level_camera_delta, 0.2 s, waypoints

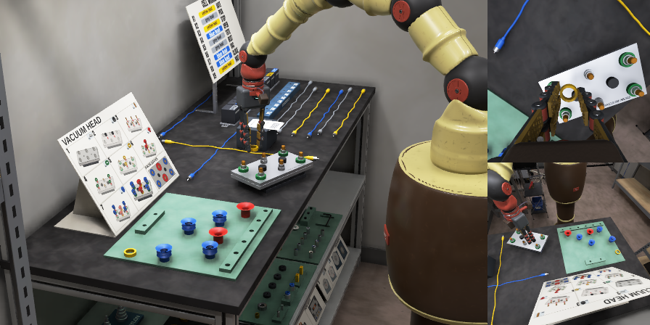R 22 878 2177, 0 100 0, 91 1 41, 30. Camera 1006, 0 40 92, 100 1 0

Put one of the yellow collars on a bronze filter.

R529504529500500499470
